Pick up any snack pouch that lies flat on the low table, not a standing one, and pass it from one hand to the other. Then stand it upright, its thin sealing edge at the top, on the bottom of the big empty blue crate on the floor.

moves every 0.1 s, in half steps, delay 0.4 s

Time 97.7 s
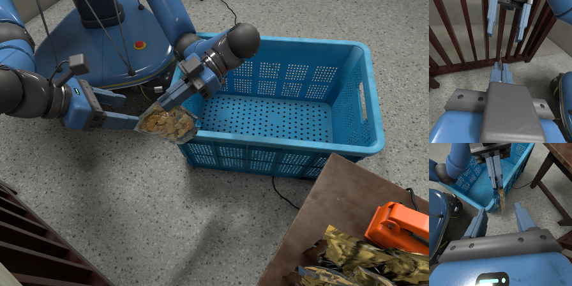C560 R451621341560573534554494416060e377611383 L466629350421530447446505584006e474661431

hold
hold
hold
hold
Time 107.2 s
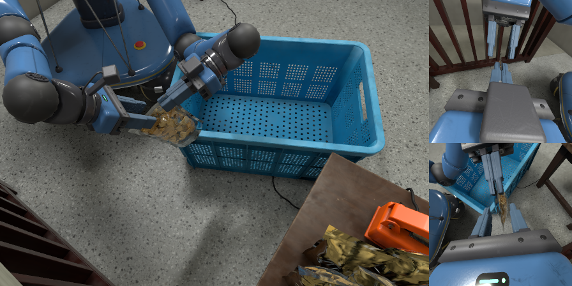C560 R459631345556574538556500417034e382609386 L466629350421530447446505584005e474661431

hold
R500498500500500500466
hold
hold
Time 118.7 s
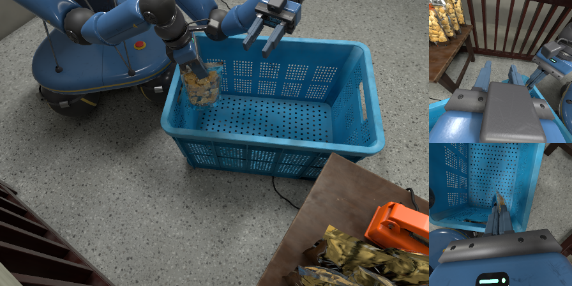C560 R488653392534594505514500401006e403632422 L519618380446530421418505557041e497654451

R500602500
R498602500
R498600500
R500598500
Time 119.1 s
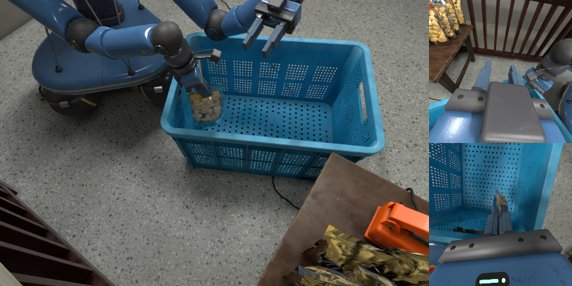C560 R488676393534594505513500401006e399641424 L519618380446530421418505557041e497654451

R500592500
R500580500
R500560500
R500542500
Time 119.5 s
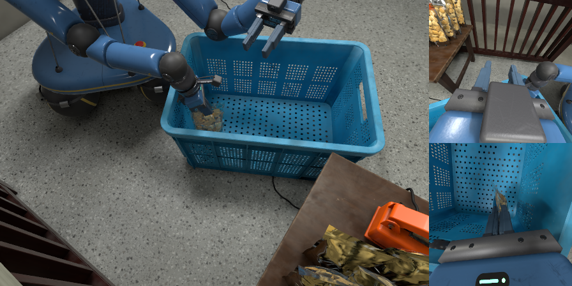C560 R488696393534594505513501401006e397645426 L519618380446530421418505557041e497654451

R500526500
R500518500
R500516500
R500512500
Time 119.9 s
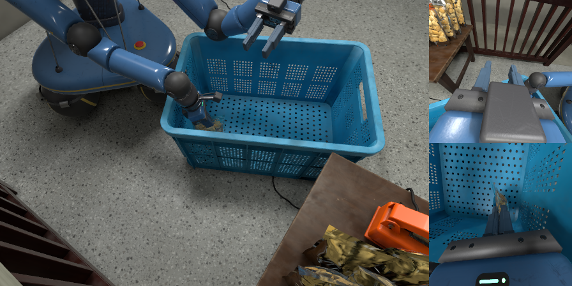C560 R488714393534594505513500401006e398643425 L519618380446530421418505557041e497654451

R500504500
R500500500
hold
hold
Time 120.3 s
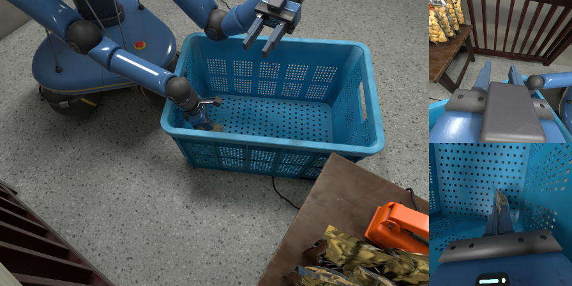C560 R488718393534594505513500401006e399641425 L519618380446530421418505557041e497654451

hold
hold
hold
hold
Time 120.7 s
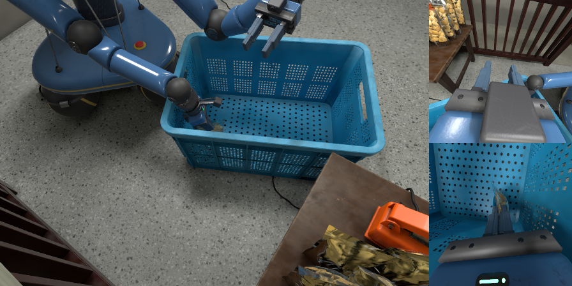C560 R488718393535594505513500401006e399641424 L519618380446530421418505557041e497654451

hold
hold
hold
hold
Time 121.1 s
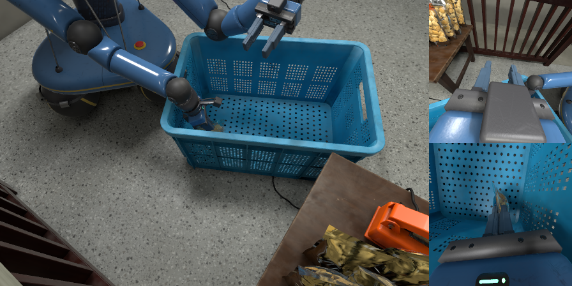C560 R488718393535594505513500401006e399641424 L519618380446530421418505557041e497654451

hold
hold
hold
hold
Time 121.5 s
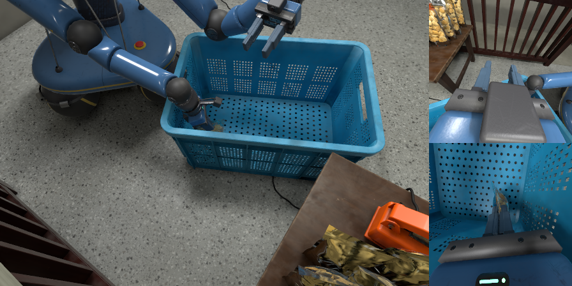C560 R488718393535594505513500401006e399641424 L519618380446530421418505557041e497654451

hold
hold
hold
hold
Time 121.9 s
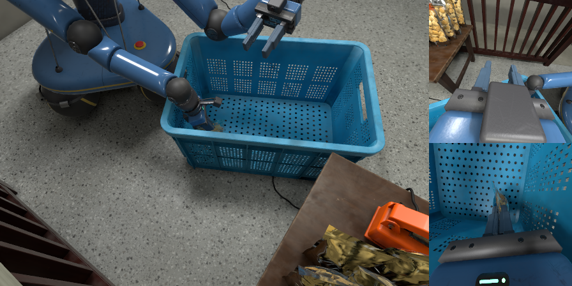C560 R488718393535594505513500401006e399641425 L519618380446530421418505557041e497654451

hold
hold
hold
hold
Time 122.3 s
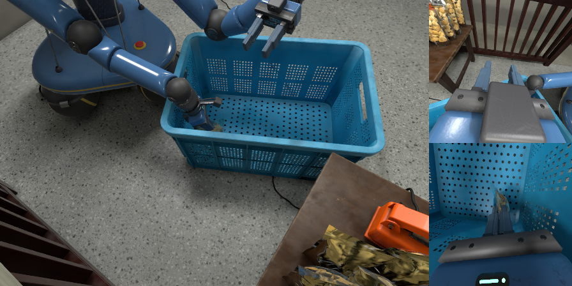C560 R488718393534594505513500401006e399641424 L519618380446530421418505557041e497654451

hold
hold
hold
hold
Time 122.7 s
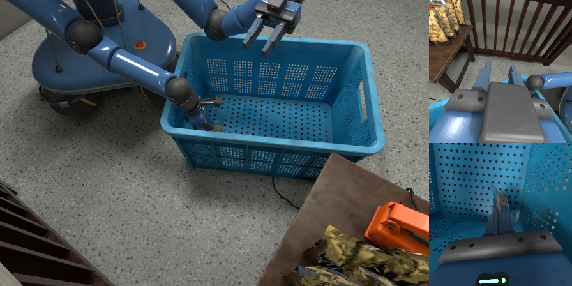C560 R488718393534594505513500401006e399641424 L519618380446530421418505557041e497654451

hold
hold
hold
hold
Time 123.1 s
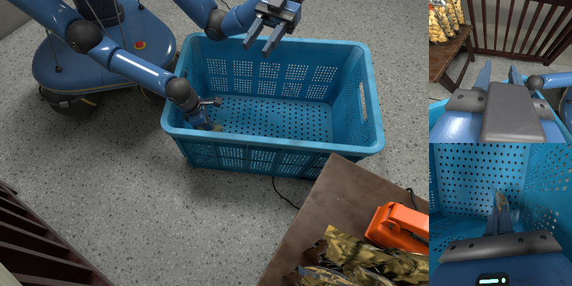C560 R488718393535594505513500401006e399641424 L519618380446530421418505557041e497654451

hold
hold
hold
hold
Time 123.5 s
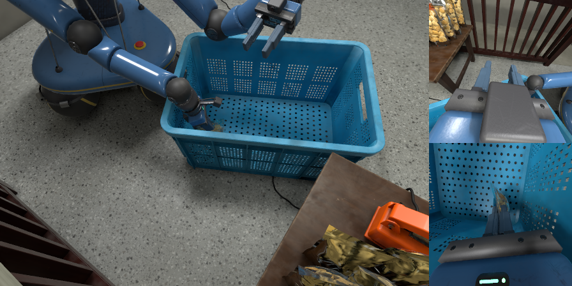C560 R488718393535594505513500401006e399641424 L519618380446530421418505557041e497654451

hold
hold
hold
hold
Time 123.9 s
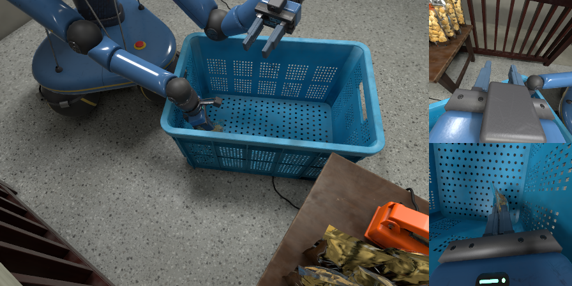C560 R488718393535594505513500401006e399641424 L519618380446530421418505557041e497654451

hold
hold
hold
hold
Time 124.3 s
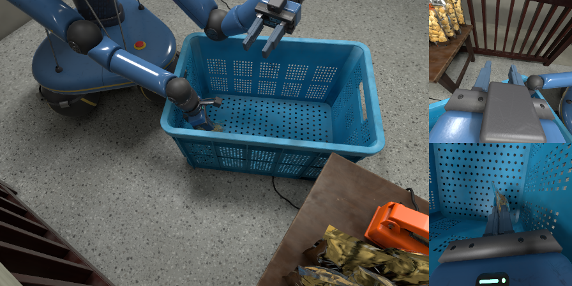C560 R488718393535594505513500401006e399641424 L519618380446530421418505557041e497654451

hold
hold
hold
R500500500
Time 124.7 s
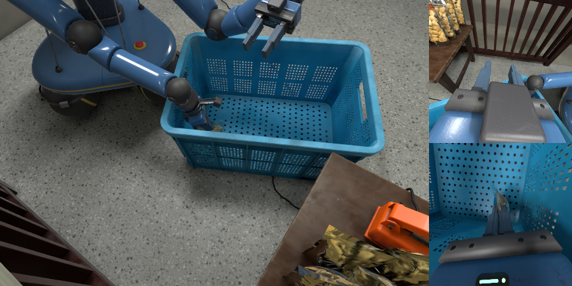C560 R488718393535594505513500401006e399641424 L519618380446530421418505557041e497654451

R498502500
R498504500
R498504500
hold
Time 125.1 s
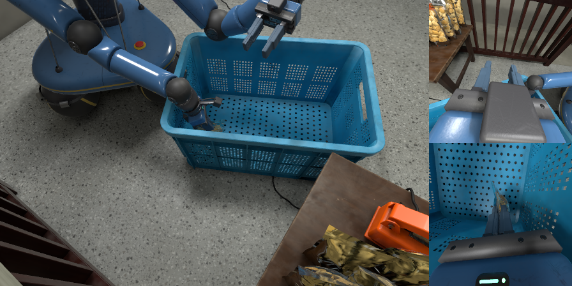C560 R488718393535594505513500401006e399641424 L519618380446530421418505557041e497654451

hold
hold
hold
hold
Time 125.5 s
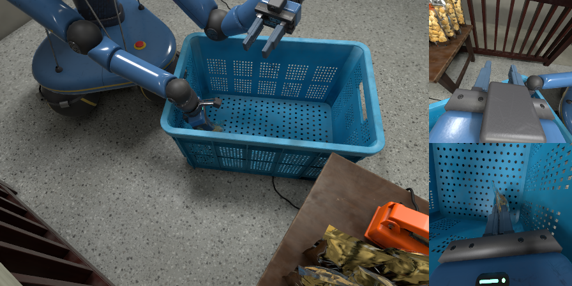C560 R488719393535594505513500401006e399641424 L519618380446530421418505557041e497654451

hold
hold
hold
hold
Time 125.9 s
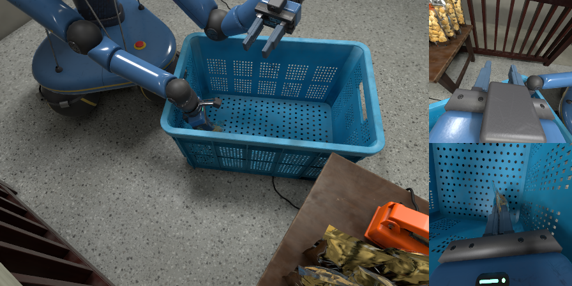C560 R488719393535594505513500401006e399641424 L519618380446530421418505557041e497654451

hold
hold
hold
hold
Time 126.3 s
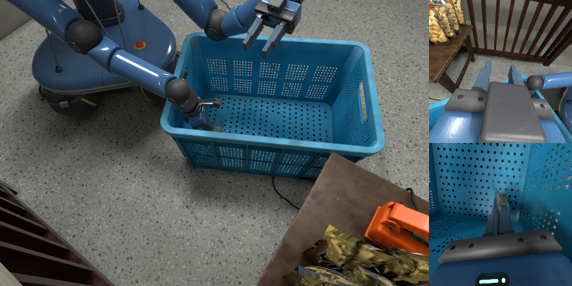C560 R488719393535594505513500401006e399641424 L519618380446530421418505557041e497654451

hold
hold
hold
hold
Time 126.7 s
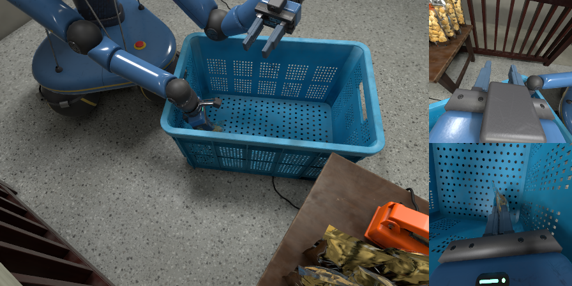C560 R488719393535594505513500401006e399641424 L519618380446530421418505557041e497654451

hold
hold
hold
hold
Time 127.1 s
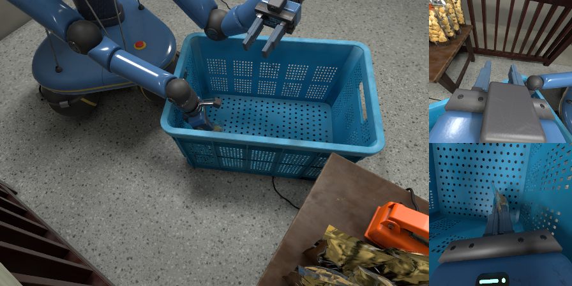C560 R488719393535594505513500401006e399641424 L519618380446530421418505557041e497654451

hold
hold
hold
hold
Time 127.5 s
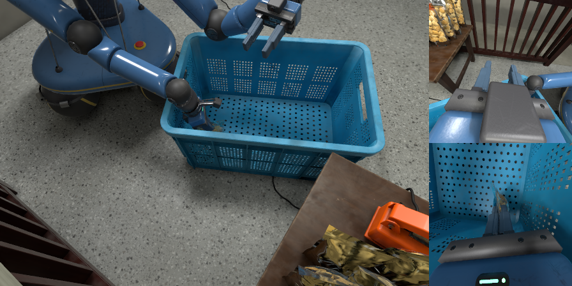C560 R488719393535594505513500401006e399641424 L519618380446530421418505557041e497654451

hold
hold
hold
hold
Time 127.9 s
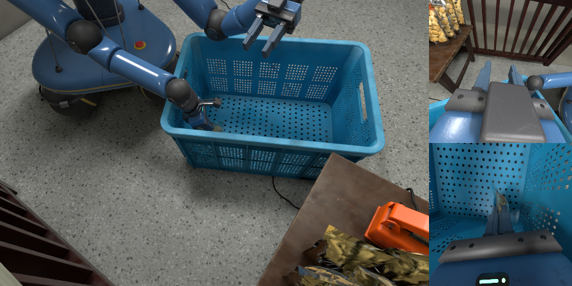C560 R488719393535594505513500401006e399641424 L519618380446530421418505557041e497654451

hold
hold
hold
hold
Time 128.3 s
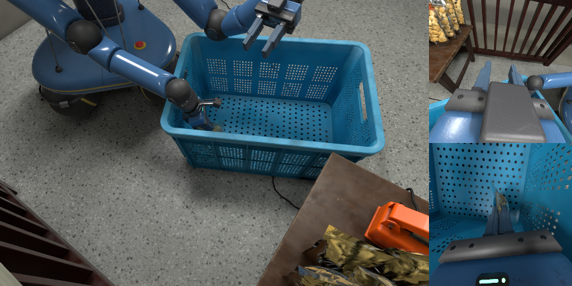C560 R488719393535594505513500401006e399641424 L519618380446530421418505557041e497654451

hold
R500500500
hold
hold
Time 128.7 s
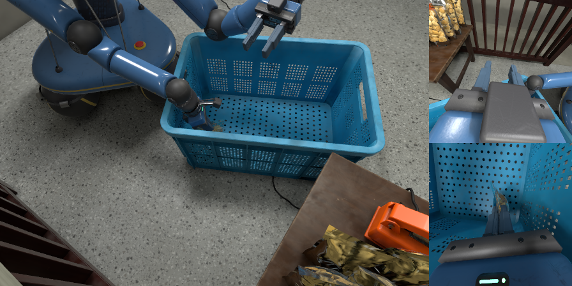C560 R488719393535594505513500401006e399641424 L519618380446530421418505557041e497654451

hold
hold
hold
hold
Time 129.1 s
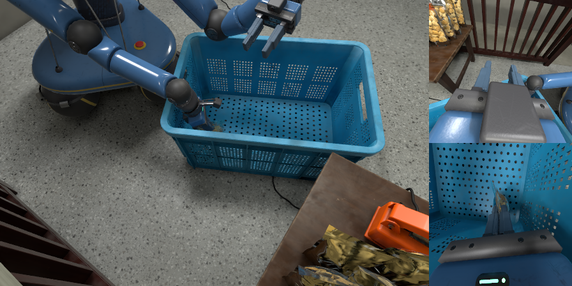C560 R488719393535594505513500401006e399641424 L519618380446530421418505557041e497654451

hold
hold
hold
hold
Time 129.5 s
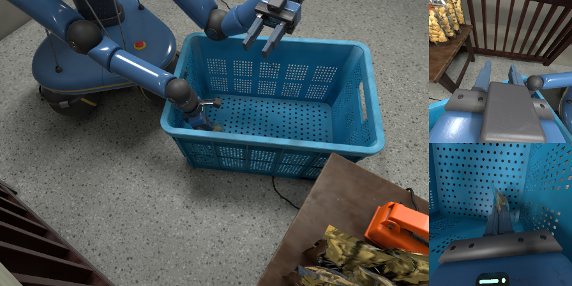C560 R488719393535594505513500401006e399641424 L519618380446530421418505557041e497654451

hold
hold
hold
R500500500
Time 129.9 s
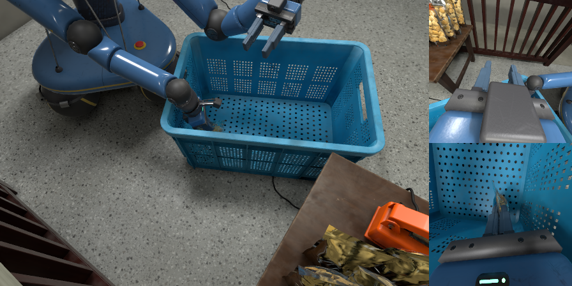C560 R488719393535594505513500401006e399641424 L519618380446530421418505557041e497654451

R502502500
R502504500
hold
hold
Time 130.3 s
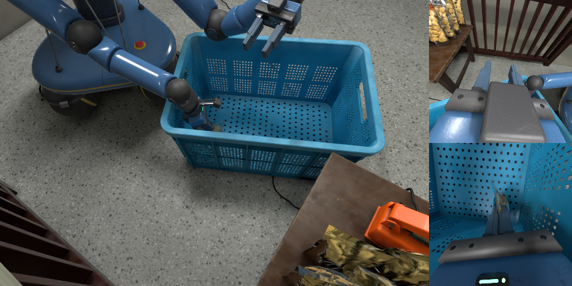C560 R488719393534594505513500401006e399641424 L519618380446530421418505557041e497654451

hold
hold
hold
hold
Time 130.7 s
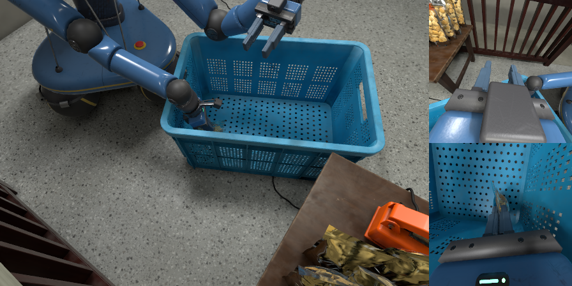C560 R488719393535594505513500401006e400640424 L519618380446530421418505557041e497654451

hold
R500500500
hold
hold
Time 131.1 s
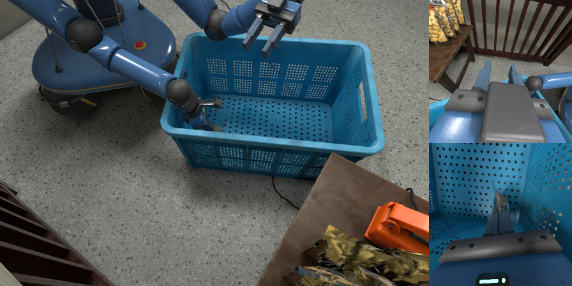C560 R488719393535594505513500401006e400640424 L519618380446530421418505557041e497654451

hold
R500498500500500500540
R500500500500500500540
R500500500500500500540
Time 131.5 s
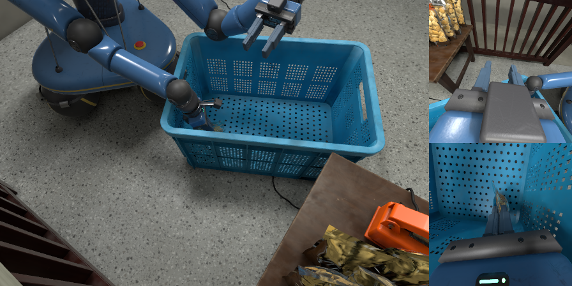C560 R488720393535594505513500401006e400640424 L519618380446530421418505557041e497654451

R500498500500500500540
R500498500500500500540
R500500500500500500540
hold
hold
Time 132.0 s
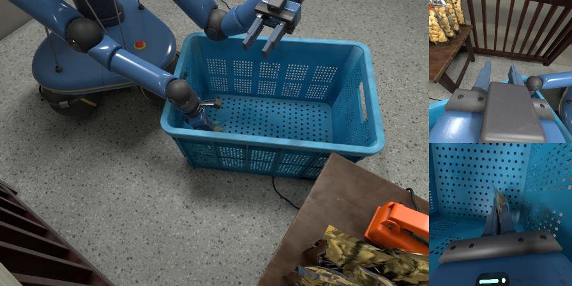C560 R488719393534594505513500401024e400640424 L519618380446530421418505557041e497654451

hold
hold
hold
hold
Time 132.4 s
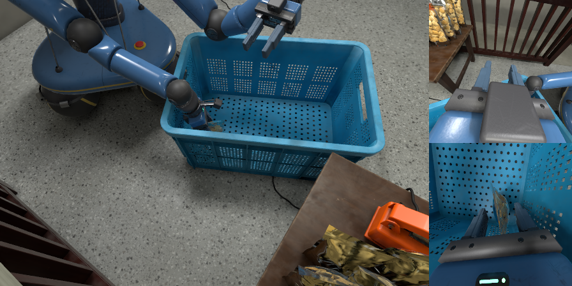C560 R488720393534594505513500401064e400639424 L519618380446530421418505557041e497654451

hold
hold
hold
hold
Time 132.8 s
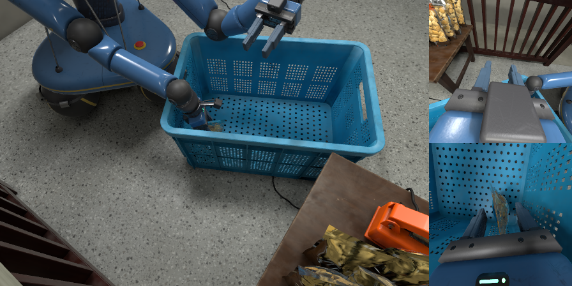C560 R488720393534594505513500401064e400639424 L519618380446530421418505557041e497654451

hold
hold
hold
hold
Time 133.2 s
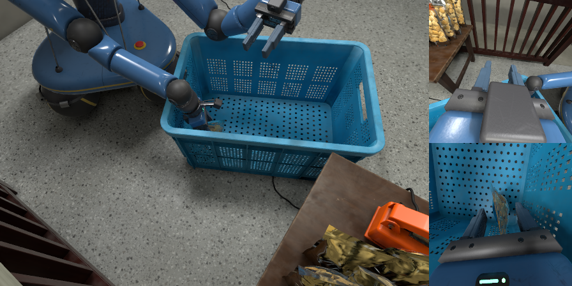C560 R488720393534594505513500401064e400639424 L519618380446530421418505557041e497654451

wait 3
R500472500
R500444500
R498424498
R501412496
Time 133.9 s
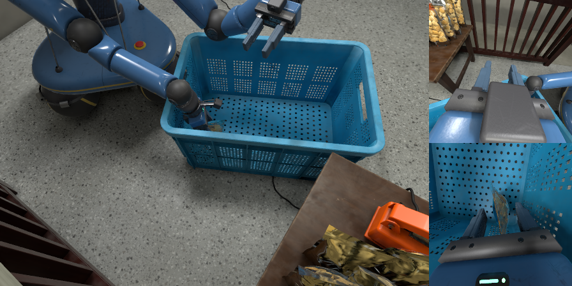C560 R488720393534594505513500401064e400639424 L519618380446530421418505557041e497654451

R499406494
R497408491
R497410491
R499414492
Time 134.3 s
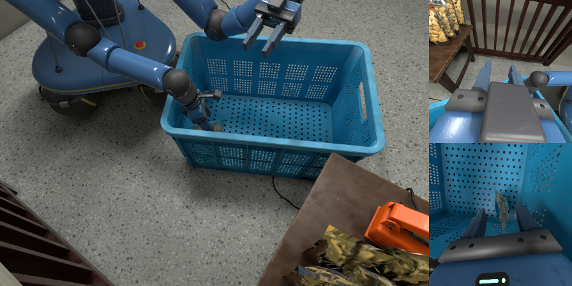C560 R488704393535594505513500401064e396645425 L519618380446530421418505557041e497654451

R499430492
R499450494
R498474498
R500490500
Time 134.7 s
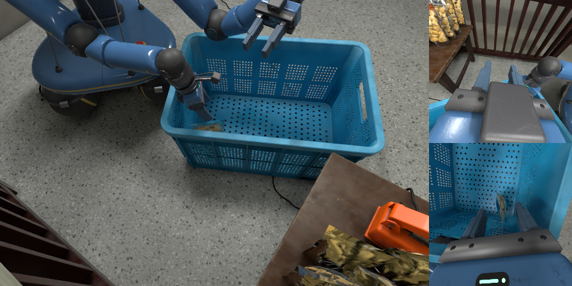C560 R488684391535594505513500401064e397643424 L519618380446530421418505557041e497654451

hold
hold
hold
hold
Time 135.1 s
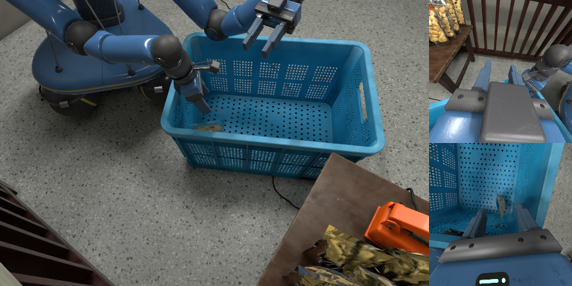C560 R487677390535594505513500401064e398641423 L519618380446530421418505557041e497654451

hold
hold
hold
hold
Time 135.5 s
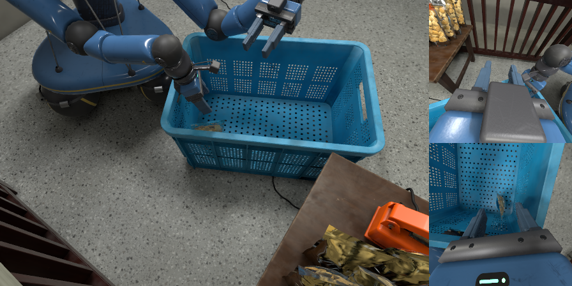C560 R488677390534594505513500401064e398641423 L519618380446530421418505557041e497654451

hold
hold
hold
hold
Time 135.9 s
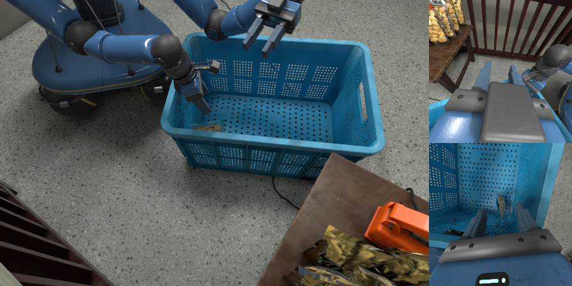C560 R488677390534594505513500401064e398641423 L519618380446530421418505557041e497654451

done
